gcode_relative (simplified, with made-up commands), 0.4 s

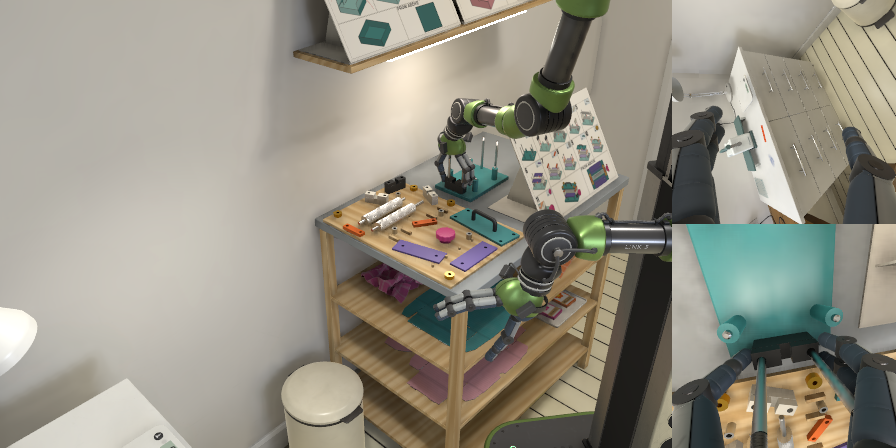R 211 -656 51, -10 13 -99, -58 80 16, 71, tips 0 -43 145, 12 45 147, -12 45 147. L 416 191 198, 76 -7 -65, -64 6 -76, 126, tips 0 75 145, 12 -74 147, -12 -74 147. Base. Camera 703 1064 996, -6 -85 -52, -99 10 -6

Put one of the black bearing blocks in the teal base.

T1 G91 G1 X1.2 Y0.5 Z67.0 A0.0 B0.0 C0.0 S80.5
T1 M100 (thumb) 0.0 -3.4 -0.1
T1 M100 (index) 0.0 2.7 -0.1
T1 M100 (middle) 0.0 2.6 -0.1
T2 G91 G1 X0.5 Y-0.2 Z-0.2
